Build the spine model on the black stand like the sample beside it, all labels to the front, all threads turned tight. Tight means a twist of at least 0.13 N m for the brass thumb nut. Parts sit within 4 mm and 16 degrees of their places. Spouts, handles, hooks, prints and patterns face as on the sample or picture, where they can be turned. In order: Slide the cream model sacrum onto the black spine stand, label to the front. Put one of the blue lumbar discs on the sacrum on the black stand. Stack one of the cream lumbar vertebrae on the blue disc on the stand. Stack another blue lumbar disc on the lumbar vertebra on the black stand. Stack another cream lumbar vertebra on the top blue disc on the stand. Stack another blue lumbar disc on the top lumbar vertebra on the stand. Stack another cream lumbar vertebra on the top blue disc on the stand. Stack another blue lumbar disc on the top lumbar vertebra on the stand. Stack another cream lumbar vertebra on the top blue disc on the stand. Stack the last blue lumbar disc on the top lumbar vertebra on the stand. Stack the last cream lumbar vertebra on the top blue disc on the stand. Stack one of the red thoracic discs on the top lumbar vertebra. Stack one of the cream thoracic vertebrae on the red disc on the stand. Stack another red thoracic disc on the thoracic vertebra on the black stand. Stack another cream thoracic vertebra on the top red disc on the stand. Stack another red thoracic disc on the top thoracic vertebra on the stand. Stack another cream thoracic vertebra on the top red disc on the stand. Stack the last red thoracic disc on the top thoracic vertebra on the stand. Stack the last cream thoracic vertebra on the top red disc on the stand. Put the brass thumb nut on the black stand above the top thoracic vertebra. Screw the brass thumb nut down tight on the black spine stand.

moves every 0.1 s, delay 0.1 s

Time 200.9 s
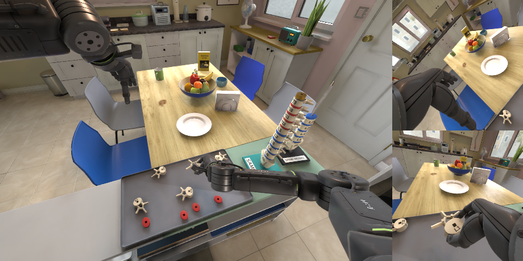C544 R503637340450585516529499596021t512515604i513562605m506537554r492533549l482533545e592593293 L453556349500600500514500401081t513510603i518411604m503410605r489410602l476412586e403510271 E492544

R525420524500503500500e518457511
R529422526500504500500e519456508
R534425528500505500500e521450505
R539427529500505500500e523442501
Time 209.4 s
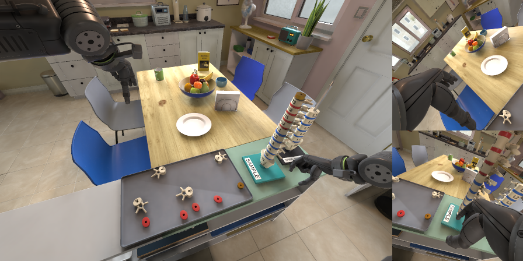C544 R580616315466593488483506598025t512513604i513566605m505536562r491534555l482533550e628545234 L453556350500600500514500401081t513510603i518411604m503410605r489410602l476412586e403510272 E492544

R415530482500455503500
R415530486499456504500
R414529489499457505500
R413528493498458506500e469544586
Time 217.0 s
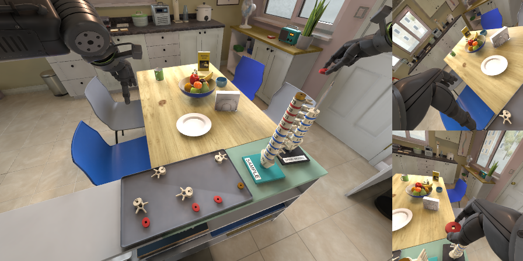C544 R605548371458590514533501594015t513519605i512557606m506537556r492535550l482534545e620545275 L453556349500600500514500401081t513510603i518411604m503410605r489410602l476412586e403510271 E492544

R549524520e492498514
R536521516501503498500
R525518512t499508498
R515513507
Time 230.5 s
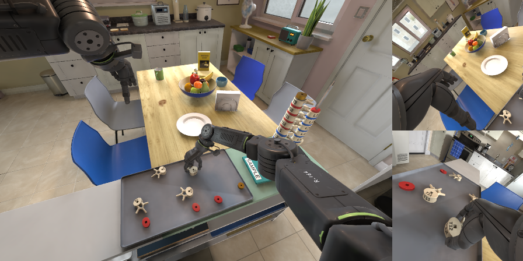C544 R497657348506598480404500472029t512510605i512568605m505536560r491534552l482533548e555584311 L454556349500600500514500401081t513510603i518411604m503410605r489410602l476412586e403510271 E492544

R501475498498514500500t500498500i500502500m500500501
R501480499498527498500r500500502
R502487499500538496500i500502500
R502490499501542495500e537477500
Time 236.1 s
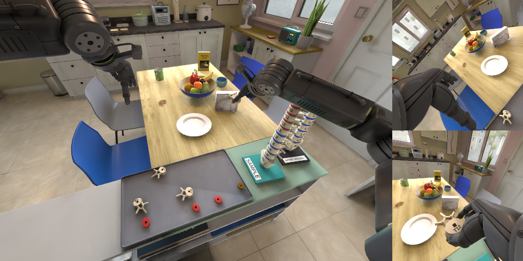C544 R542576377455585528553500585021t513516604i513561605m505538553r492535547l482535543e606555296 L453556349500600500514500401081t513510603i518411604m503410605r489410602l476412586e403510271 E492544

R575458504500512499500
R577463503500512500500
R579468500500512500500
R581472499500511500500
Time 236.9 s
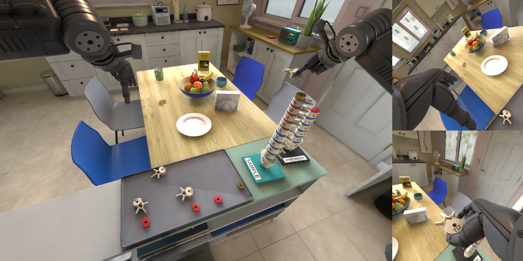C544 R591554379463585538572500570021t513516604i513561605m505538553r492535547l482535543e617549282 L453556349500600500514500401081t513510603i518411604m503410605r489410602l476412586e403510271 E492544

R570499494500510500500
R559503495501508500500
R544507497501506499500
R531509499501505499500
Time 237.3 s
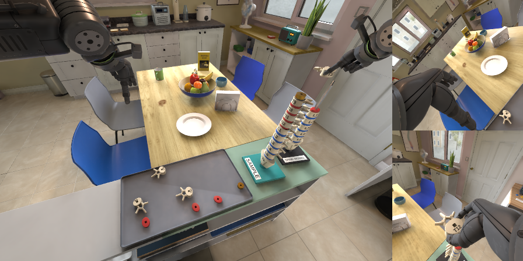C544 R615553378467585541579501562021t513516604i513561605m505538553r492535547l482535543e620548276 L453556349500600500514500401081t513510603i518411604m503410605r489410602l476412586e403510271 E492544

R518507500500503499500
hold
hold
hold
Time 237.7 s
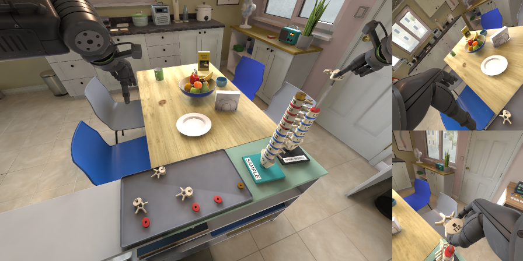C544 R623556378469585543581500559021t513516604i513561605m505538553r492535547l482535543e621548275 L453556349500600500514500401081t513510603i518411604m503410605r489410602l476412586e403510271 E492544

R499499498
hold
hold
hold
R498498498
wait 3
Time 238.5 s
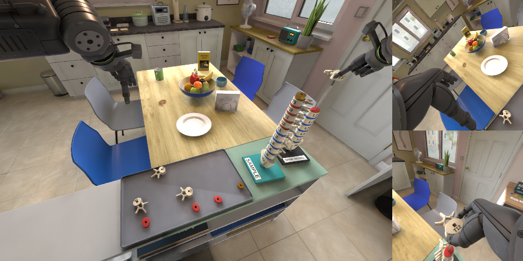C544 R623556378470585543581500558021t513516604i513561605m505538553r492535547l482535543e621548275 L453556349500600500514500401081t513510603i518411604m503410605r489410602l476412586e403510271 E492544

hold
R498501499501498501500
R498503500502496502500
R498506499
R498508499501497501500
R498511499
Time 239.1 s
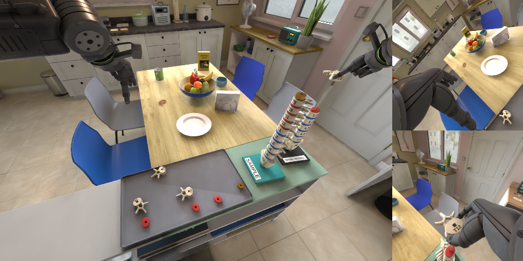C544 R623557378467584543579500561021t513516604i513561605m505538553r492535547l482535543e621549274 L453556349500600500514500401081t513510603i518411604m503410605r489410602l476412586e403510271 E492544

R498513499
R499515499
R499517498
R499524498
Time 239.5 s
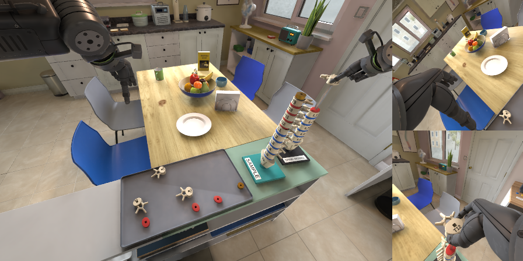C544 R623561379466584542579500562021t513516604i513561605m505538553r492535547l482535543e622550273 L453556349500600500514500401081t513510603i518411604m503410605r489410602l476412586e403510271 E492544

R499531498
R499542499
R499549499
R499548498
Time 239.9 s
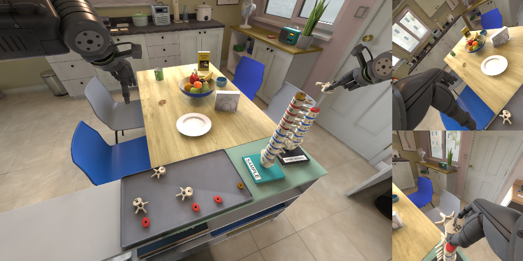C544 R623570379466584542579500562021t513516604i513561605m505538553r492535547l482535543e623552271 L453556349500600500514500401081t513510603i518411604m503410605r489410602l476412586e402510271 E492544

R499541498
R499531498
R499522498t502514497i502487497r500501500
R499513498t500505499i500495499
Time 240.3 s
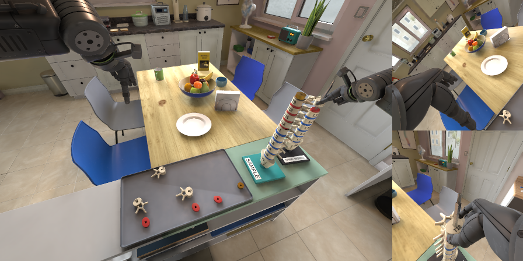C544 R623584378466584542579500562021t513516604i513561605m505538553r492535547l482535543e623554269 L453556349500600500514500401081t513510603i518411604m503410605r489410602l476412586e402510271 E492544

R499507499t500499500i500501500r500499500
Rt500499500i500501500r500499500
R499500499t500498500i500501500
Rt500498500i500502500
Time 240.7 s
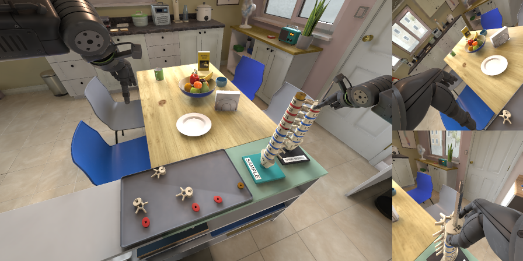C544 R623588379466584542579500562023t513514604i513563605m505538553r492535547l482535543e624555269 L453556349500600500514500401081t513510603i518411604m503410605r489410602l476412586e403510271 E492544

Rt500496500i500504500
Ri500503500
Rt500498500m500499504r500500502l500500502
R499498498i500501500m500500505r500499505l500498504
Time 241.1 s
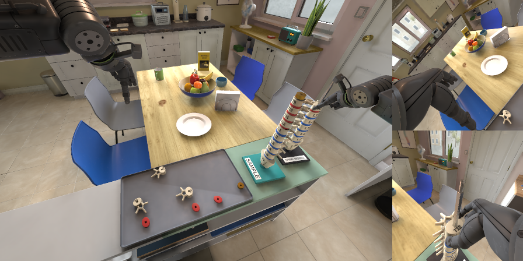C544 R623588378466584542579500562028t513511605i513566605m505538553r492535547l482535543e624555269 L453556349500600500514500401081t513510603i518411604m503410605r489410602l476412586e403510271 E492544

R499491497500502500500m500500506r500499504l500499503
R500483493500504500500i500501500m500500505l501499504
R500481477500505500500m500499504r500500502l501499503
R499485459500504500500i500501500
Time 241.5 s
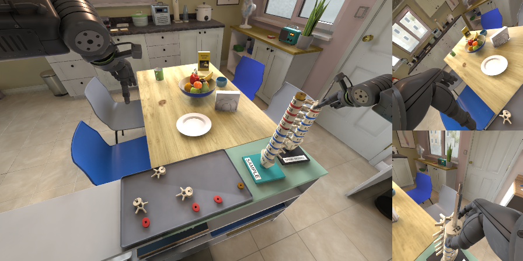C544 R623586378467584543580500560029t513510604i513567605m505537559r492534552l482534547e624554269 L453556349500600500514500401081t513510603i518411604m503410605r489410602l476412586e403510271 E492544

R495496440500498500500m500500502r500500502
R490506428500489500500r500500502l500500501
R482515423500480500500e509484426
R474521423500473500500r500500502e503485428
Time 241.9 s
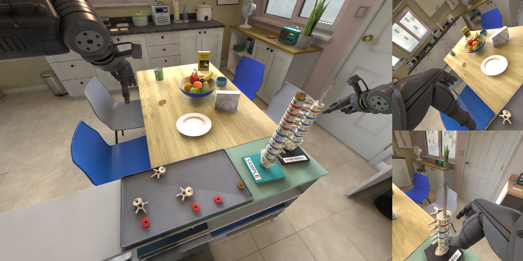C544 R622584363467584543580500560029t513510604i513568605m505537562r492534554l482533549e628551254 L453556349500600500514500401081t513510603i518411604m503410605r489410602l476412586e403510271 E492544

R465526427499467500500e499489434
R458530432499463501500 Le500501502
R450532440499461501500
R443535447500459501500
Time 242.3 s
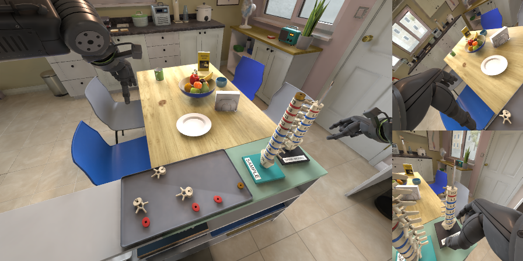C544 R613592340456585531557500582029t513510604i513568605m505537562r492534556l482533550e628547233 L453556349500600500514500401081t513510603i518411604m503410605r489410602l476412586e403510272 E492544

R437535456500459501500
R433536462500459501500
R429536470500459501500
R425537476500460500500
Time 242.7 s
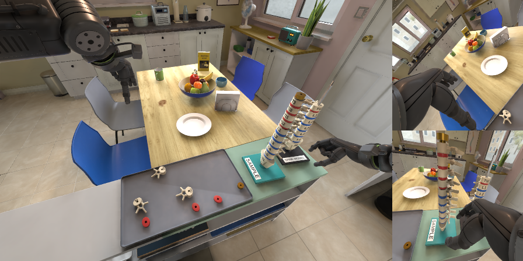C544 R594603325447585509517500599029t513510604i513568605m505537562r492534556l482533550e627548226 L453556350500600500514500401081t513510603i518411604m503410605r489410602l476412586e403510272 E492544

R422536483500461500500
R421536487500462500500
R420536492500464500500
R419536495500466500500
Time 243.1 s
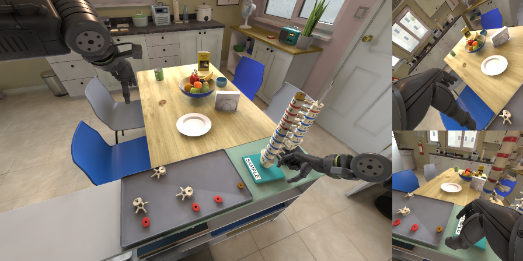C544 R571615318448585487475500597029t513510604i513568605m505537562r492534556l482533550e629552238 L453556350500600500514500401081t513510603i518411604m503410605r489410602l476412586e403510272 E492544

R418536498500468500500
R418535501500469500500
R418535503500471500500e465522590
R418535504501472500500e455525587
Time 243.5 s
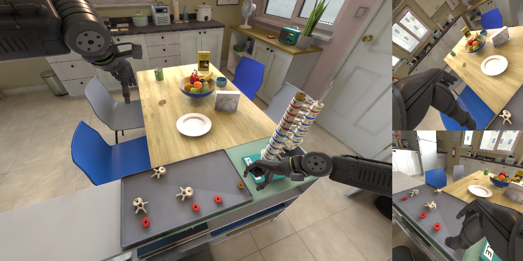C544 R546626316457585469443501582029t513510604i513568605m505537562r492534556l482533550e626557263 L453556349500600500514500401081t513510603i518411604m503410605r489410602l476412586e403510272 E492544

R420536504501475500500e447527580
R423536503501478500500e443530569
R432535499501482500500e445529555
R442532496501486500500e451527541
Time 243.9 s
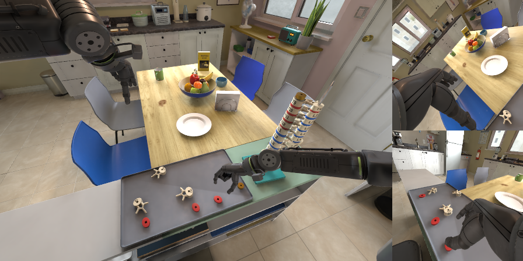C544 R522638317467584458422501562029t513510604i513568605m505537562r492534556l482533550e611566288 L453556349500600500514500401081t513510603i518411604m503410605r489410602l476412586e403510271 E492544

R456527492501491500500e462522527
R469521490501495500500e472515518
R482514491
R491508494
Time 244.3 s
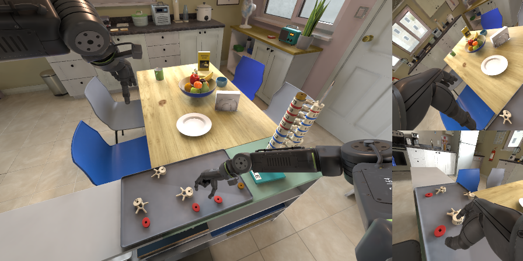C544 R507647316473585454414501551029t513510604i513568605m505537562r492534556l482533550e598573299 L453556349500600500514500401081t513510603i518411604m503410605r489410602l476412586e403510271 E492544

hold
hold
hold
hold
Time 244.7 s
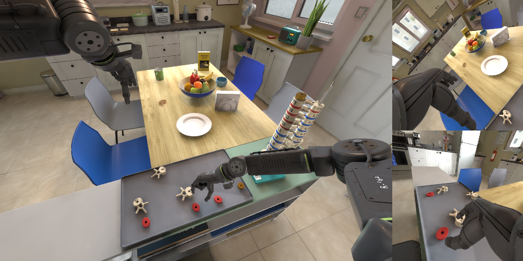C544 R504649315473585454414500551029t513510604i513568605m505537562r492534556l482533550e596574300 L453556349500600500514500401081t513510603i518411604m503410605r489410602l476412586e403510271 E492544

hold
hold
R501500499
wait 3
R496507491
R492515484500500501500
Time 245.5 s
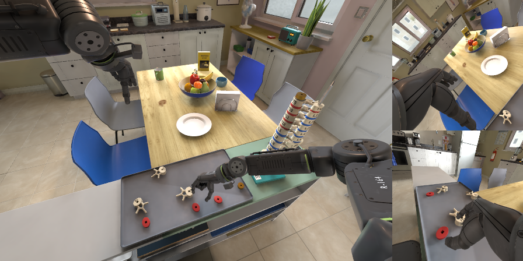C544 R505649315473585454414500551029t513510604i513568605m505537562r492534556l482533550e596574300 L453556349500600500514500401081t513510603i518411604m503410605r489410602l476412586e403510271 E492544

R489523480
R490526481
R494524487
R497520492t500503500i500497500
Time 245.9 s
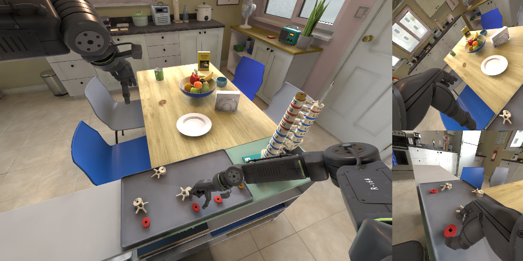C544 R502656309473584454414500551029t513510604i513568605m505537562r492534556l482533550e594578301 L453556349500600500514500401081t513510603i518411604m503410605r489410602l476412586e403510271 E492544

R499514497t500505500i500495500
Rt500505500i500495500
R500503499t500505500i500495500
Rt500504500i500495500
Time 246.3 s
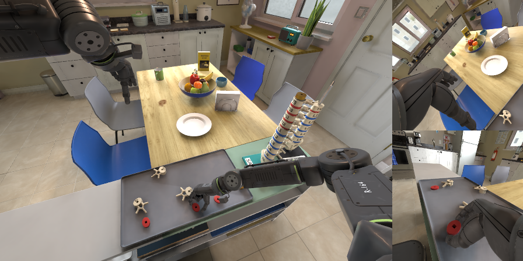C544 R501660308472584454414500551024t513514605i513564605m505537562r492534556l482533550e592582300 L453556349500600500514500401081t513510603i518411604m503410605r489410602l476412586e403510271 E492544

Rt499504500
Rt499505500i500495500
Rt499502500i500499500
Rt499506499i500494499m500500498r500500498l500500499
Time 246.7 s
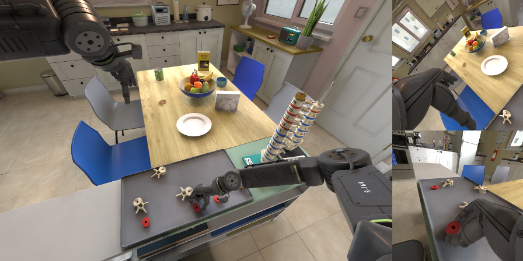C544 R501661308473585454414500551021t514515605i513560605m505537562r492534556l482533550e592582300 L453556349500600500514500401081t513510603i518411604m503410605r489410602l476412586e403510272 E492544

Rm500500497l500500498
Rt499508499i500494499r500500497
R500499499i501494499m500500497l500500498
R500490499500502500500m500500497r500500498l500500498
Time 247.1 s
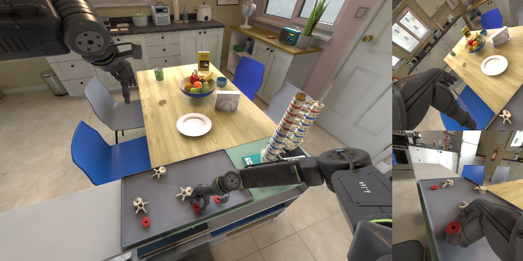C544 R501661308472585454414500551019t514516605i513559605m505537560r492534553l482533548e592582300 L453556349500600500514500401081t513510603i518411604m503410605r489410602l476412586e403510272 E492544

R500478499500503500500e501473511
R501459501499507500500t499505499i500495499m500500498r499501498l500501498e502451517
R503443504497510500500t500505499l500501499e507441514
R506427510494511500500e521449499
